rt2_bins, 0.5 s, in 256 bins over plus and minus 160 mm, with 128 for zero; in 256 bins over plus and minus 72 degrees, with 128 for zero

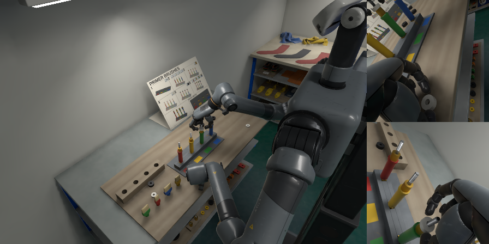R 502 -16 134, 1 0 -100, 82 57 1, 16, tips 17 23 108, 26 67 109, 6 44 66, -13 41 58. L 387 170 9, 0 -2 -100, -56 83 -1, 14, tips 17 -24 107, 26 -67 108, 6 -44 75, -13 -40 66. Camera 38 711 875, 48 -61 -63, -81 -58 -6

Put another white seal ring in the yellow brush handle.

0 124 89 164 128 128 131 190 129 126 128 128 132 128 128 128 132 128 128 132 128 128 128 128 128 128 238 128 125 128 128 131 128 128 128 128 128 127 128
